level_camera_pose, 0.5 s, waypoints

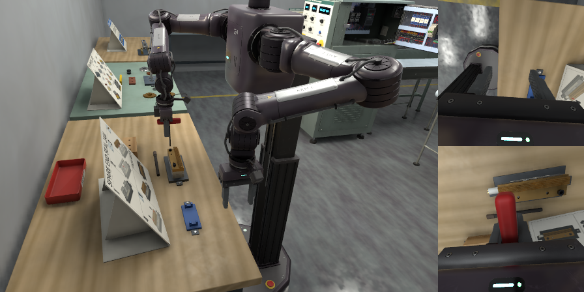R -190 576 1111, 0 100 0, 20 0 -98, 17. L 79 558 670, 0 100 0, -97 0 -26, 64. Base. Camera 725, 2 49 87, 100 -4 0
R453644528500600500520500402017 L520639417500600500403500474064 B500500500

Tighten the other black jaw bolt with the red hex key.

R458643517500600501586500449000 L520640417500600501403500474064
